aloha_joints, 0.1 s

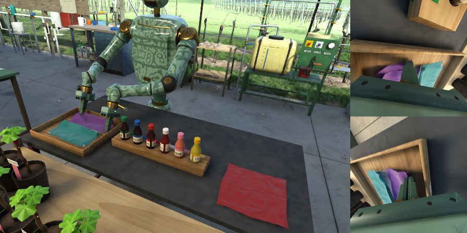R joints 36 28 -48 90 53 -86 -31, 534 -180 44, 41 7 -91, -90 -14 -42, 2. L joints 50 9 -68 68 47 -87 1, 554 57 24, 42 6 -90, 90 12 43, 0. Torso joints 392. Base. Camera 1207 890 666, -75 -46 -48, -55 83 5
[0.879, 0.150, -1.194, 1.194, 0.826, -1.513, 0.017, 0.00, 0.634, 0.483, -0.830, 1.564, 0.920, -1.499, -0.548, 0.02, 0.392, 0.000, 0.000, 0.000]

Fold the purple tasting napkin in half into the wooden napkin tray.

[0.887, 0.140, -1.195, 1.162, 0.825, -1.492, 0.000, 0.00, 0.636, 0.482, -0.830, 1.562, 0.922, -1.499, -0.549, 0.00, 0.391, 0.000, 0.000, 0.000]
